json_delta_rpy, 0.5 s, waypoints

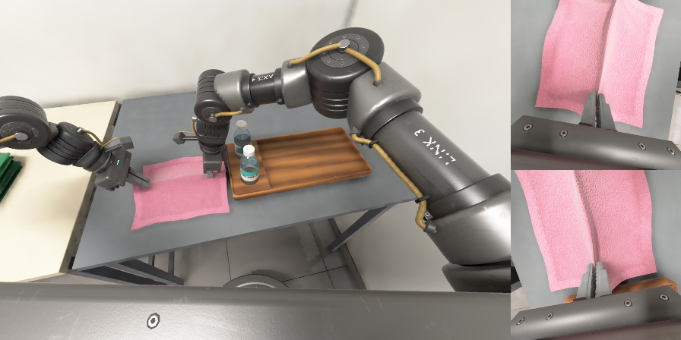R 477 154 58, -5 22 -97, 98 21 0, 4. L 435 349 58, 9 -38 -92, -98 -21 0, 4. Base. Camera 124 2 571, 58 1 -81, 2 -100 0

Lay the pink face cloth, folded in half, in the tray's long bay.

{"right": {"position": {"x": 0.0, "y": -0.2, "z": 204.5}, "rotation": {"roll": -0.1, "pitch": 0.1, "yaw": 0.1}, "grip": 0.00}, "left": {"position": {"x": -0.6, "y": -0.2, "z": 204.0}, "rotation": {"roll": 0.1, "pitch": 0.1, "yaw": 0.0}, "grip": 0.00}, "base": {"forward": -0.1, "left": 0.0, "turn_left": 0.0}}
